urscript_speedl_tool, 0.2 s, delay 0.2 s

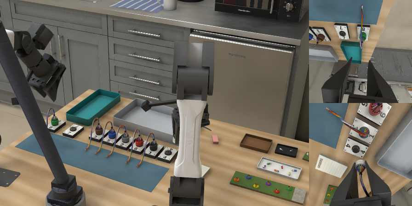R 73 718 1114, 4 100 1, -18 -1 98, 24. L -339 652 1254, 30 83 46, -81 -3 58, 42. Camera 778, 0 47 88, 100 -1 0

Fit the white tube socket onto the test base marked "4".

speedl(in_tool([0.031, -0.021, 0.027, 0.08, 0.00, 0.30]), a=5) # right
rq_move(209) # right
speedl(in_tool([0.000, 0.000, 0.000, 0.00, 0.00, 0.00]), a=5) # left
rq_move(112) # left
